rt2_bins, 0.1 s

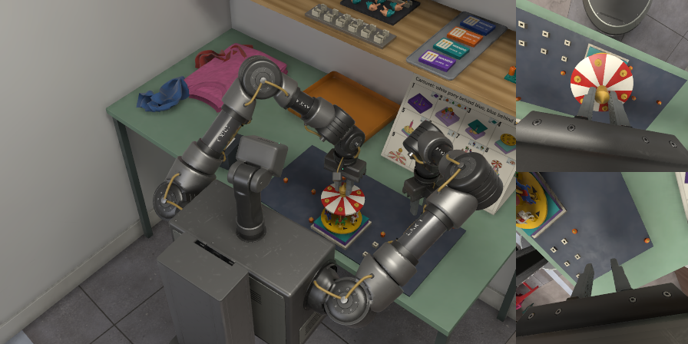R 555 -196 158, 0 0 -100, 90 -43 0, 31. L 478 12 175, 0 0 -100, -5 100 0, 24. Base. Camera -653 -635 1566, 53 46 -71, 61 -79 -5

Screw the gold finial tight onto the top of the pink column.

0 128 128 128 128 128 128 182 128 128 128 128 128 128 176 128 128 128
